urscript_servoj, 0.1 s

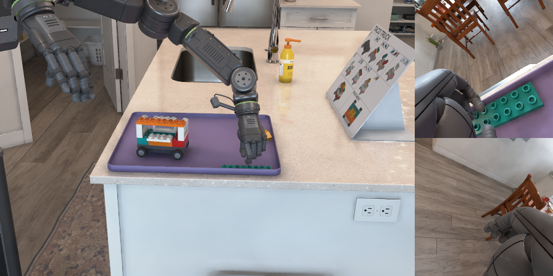R joints 120 29 -118 101 -103 61 -103, 576 -81 339, 0 0 -100, 100 0 0, 81, tips 13 -10 103, 18 89 104, 3 90 105, -11 90 102, -24 88 86. L joints 63 50 -97 44 141 -39 -75, 579 419 26, -1 0 -100, -78 63 1, 11, tips 14 -23 90, 14 -56 92, 6 -36 63, -8 -34 56, -18 -33 50. Torso joints 909. Base. Camera 1247 -535 588, -59 70 -40, 76 64 1
servoj([2.0958, 0.4994, -2.0550, 1.7636, -1.8052, 1.0668, -1.7905]) # right
rq_move(0) # right
set_thumb([0.013, -0.010, 0.103]) # right
set_index([0.018, 0.089, 0.104]) # right
set_middle([0.003, 0.090, 0.105]) # right
set_ring([-0.011, 0.090, 0.102]) # right
set_little([-0.024, 0.088, 0.086]) # right
servoj([1.1027, 0.8741, -1.6879, 0.7685, 2.4564, -0.6892, -1.3103]) # left
rq_move(221) # left
set_thumb([0.014, -0.023, 0.090]) # left
set_index([0.014, -0.056, 0.092]) # left
set_middle([0.006, -0.036, 0.063]) # left
set_ring([-0.008, -0.034, 0.056]) # left
set_little([-0.018, -0.033, 0.050]) # left
set_torso([0.909])
set_base([0.000, 0.000, 0.0000])

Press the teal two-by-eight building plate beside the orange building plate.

servoj([1.0646, 0.8342, -1.6555, 0.6902, 2.4786, -0.7084, -1.3615]) # left
